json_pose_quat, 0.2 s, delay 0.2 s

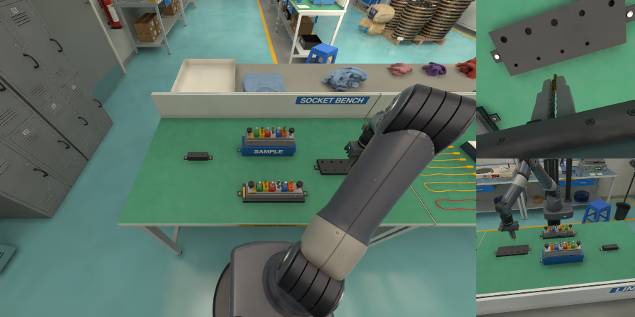R 475 -326 96, 0 0 -100, 0 -100 0, 6. Base. Head 0 52. Camera 17 152 713, 62 0 -78, 0 -100 0
{"arm": {"position": [0.475, -0.326, 0.096], "rotation": [0.001, 1.000, 0.000, 0.000], "gripper": 0.006}, "base": [0.000, 0.000, 0.000], "head": [0.001, 0.900]}

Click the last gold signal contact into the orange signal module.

{"arm": {"position": [0.440, -0.231, 0.118], "rotation": [-0.002, 1.000, 0.000, -0.001], "gripper": 0.000}}
